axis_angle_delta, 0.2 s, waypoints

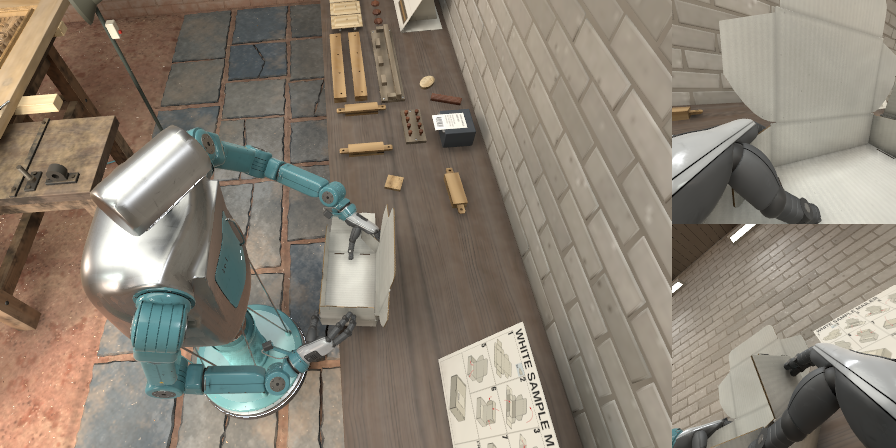R 389 -119 931, 42 90 -4, 79 -34 51, 96, tips 16 -13 122, 21 106 124, 4 106 125. L 501 99 857, -2 -73 -68, -98 14 -12, 86, tips 20 4 124, 21 -97 125, 4 -97 125. Base. Camera 443 -566 2058, -2 55 -83, 100 -5 -6

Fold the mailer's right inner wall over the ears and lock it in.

right position: 0.3 0.4 0.0; rotation: -0.81 -0.09 0.57 3.0; thumb: -0.1 0.2 0.0; index: 0.0 0.0 0.0; middle: 0.0 0.0 0.0
left position: -0.1 0.0 -1.8; rotation: 0.44 -0.89 -0.12 2.3; gripper: 7.2; thumb: -2.9 -1.4 -0.2; index: -0.1 0.0 0.1; middle: 0.0 0.0 0.0
base: 0.1 0.0 0.0
